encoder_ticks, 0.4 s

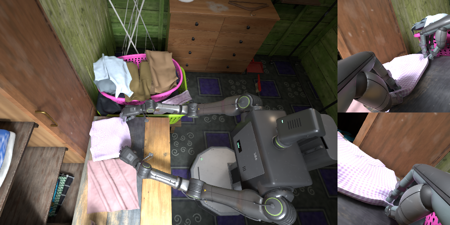R joints 31 22 76 22 -45 0, 842 -363 365, 41 3 -91, 91 7 41, 5, tips 18 40 148, 26 61 150, 5 64 150, -15 57 145, -33 60 130. L joints 42 -11 58 38 -40 -27, 799 -133 368, 23 -51 -83, -77 43 -48, 4, tips 18 -39 149, 25 -60 149, 5 -61 150, -15 -60 145, -33 -61 130. Torso joints 520. Camera 624 276 1616, -8 -49 -87, -100 2 8
2399,2296,2907,2300,1539,2043,5,18,40,148,26,61,150,5,64,150,-15,57,145,-33,60,130,2528,1918,2703,2476,1591,1738,4,18,-39,149,25,-60,149,5,-61,150,-15,-60,145,-33,-61,130,520

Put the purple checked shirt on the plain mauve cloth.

2400,2299,2918,2298,1531,2048,0,20,63,140,23,48,145,5,55,146,-15,57,145,-33,60,130,2527,1921,2717,2473,1580,1749,0,20,-66,140,24,-48,144,5,-52,146,-14,-56,143,-33,-59,129,520
